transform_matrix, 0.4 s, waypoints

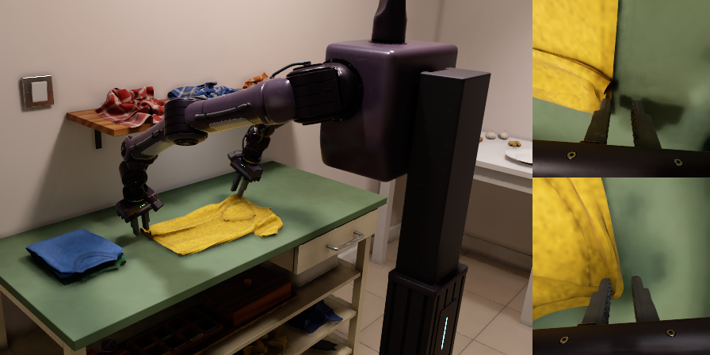R 703 -198 824, 32 12 -94, 95 -2 32, 23. L 677 220 817, 24 -25 -94, 3 97 -25, 23. Base. Camera -550 1043 1492, 63 -70 -33, -73 -68 4
right matrix: -0.022 0.946 0.324 0.703 0.992 -0.019 0.122 -0.198 0.121 0.324 -0.938 0.824; gripper: 0.023
left matrix: -0.970 0.029 0.240 0.677 -0.032 0.968 -0.247 0.220 -0.239 -0.248 -0.939 0.817; gripper: 0.023
base: 0.000 0.000 0.000

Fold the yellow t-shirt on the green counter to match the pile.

right matrix: -0.021 0.947 0.320 0.690 0.992 -0.019 0.121 -0.198 0.121 0.320 -0.940 0.851
left matrix: -0.971 0.037 0.235 0.662 -0.022 0.969 -0.245 0.220 -0.237 -0.244 -0.941 0.846
